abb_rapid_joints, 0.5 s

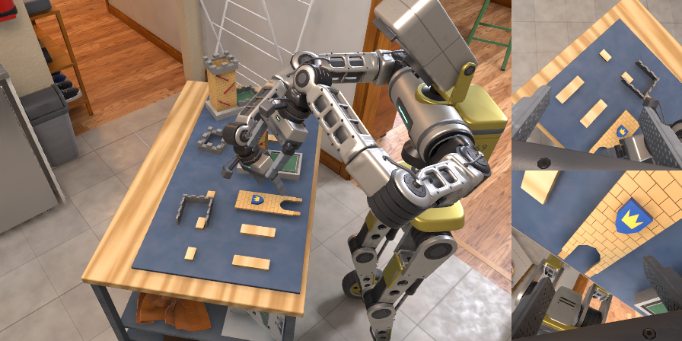R joints 95 0 -115 52 -47 89 5, 455 5 94, -45 8 -89, 55 -76 -34, 96. L joints 116 38 -84 101 -95 100 81, 495 166 354, 49 11 -86, 33 -94 7, 95. Torso joints 479. Base. Camera 553 884 1001, -4 -72 -69, -100 7 0
T_ROB_R: MoveAbsJ [95.5,0.3,-115.0,52.3,-47.0,89.1,5.4], vmax, fine, tool0;
T_ROB_R: g_MoveTo 95.7;
T_ROB_L: MoveAbsJ [115.6,37.7,-83.7,100.6,-95.5,99.9,80.8], vmax, fine, tool0;
T_ROB_L: g_MoveTo 94.8;
Set_torso [478.9];
Set_base [0.0,0.0,0.0];

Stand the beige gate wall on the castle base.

T_ROB_R: MoveAbsJ [96.8,-0.9,-119.3,51.5,-43.2,87.1,25.1], vmax, fine, tool0;
T_ROB_L: MoveAbsJ [115.6,37.8,-83.7,100.6,-95.5,99.9,80.8], vmax, fine, tool0;
Set_base [-0.1,0.0,0.0];
